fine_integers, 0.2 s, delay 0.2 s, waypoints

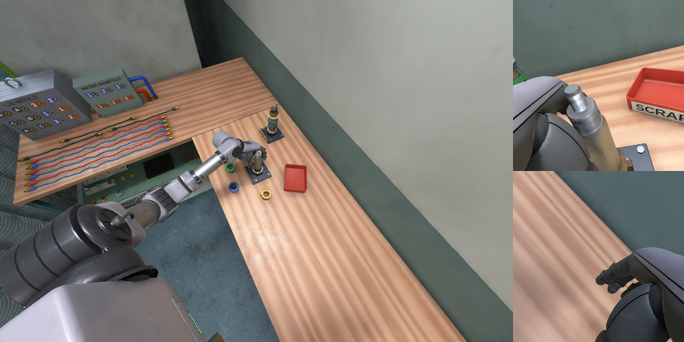R 291 -414 102, 0 0 -100, 100 0 0, 96, tips 15 -12 123, 26 105 124, 5 106 125, -16 106 122, -40 102 103. L 513 380 109, 2 -33 -94, -100 0 -2, 54, tips 15 -12 124, 24 -81 125, 5 -82 126, -11 -40 66, -27 -38 59. Base. Head 48 62. Camera 203 47 879, 31 34 -89, 74 -67 0
29069,-41357,10218,22211,22212,-13,9600,1500,-1204,12306,2592,10542,12444,500,10633,12533,-1610,10617,12174,-3972,10202,10319,51327,38018,10900,20427,-20464,3739,5426,1498,-1210,12440,2358,-8100,12520,500,-8172,12556,-1130,-4003,6602,-2710,-3784,5931,0,0,0,8342,10868

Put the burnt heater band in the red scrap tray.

29106,-41323,10216,22217,22220,-3,9600,1499,-1201,12307,2592,10539,12445,500,10631,12533,-1610,10615,12175,-3972,10200,10320,51248,38021,7968,20515,-20423,3781,5442,1504,-1143,12439,2323,-8078,12520,500,-8193,12556,-1158,-4007,6518,-2711,-3783,5940,-14,31,-4,8316,10869
